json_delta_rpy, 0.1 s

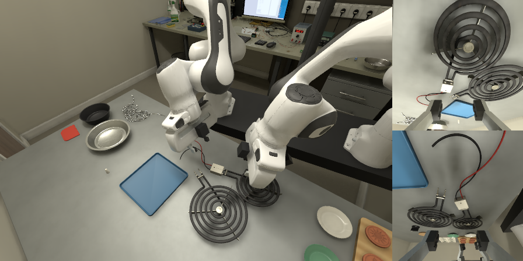R 460 -240 924, 10 39 -92, -97 24 0, 54. L 462 -69 911, 10 -25 -96, 93 37 0, 44. Camera 812 -29 1403, -59 -38 -71, -49 87 -6

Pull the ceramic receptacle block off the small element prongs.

{"right": {"position": {"x": 1.7, "y": 8.2, "z": -10.3}, "rotation": {"roll": 1.0, "pitch": -0.3, "yaw": 3.7}}, "left": {"position": {"x": -1.2, "y": -6.4, "z": -8.1}, "rotation": {"roll": -0.7, "pitch": -0.2, "yaw": -3.2}}}
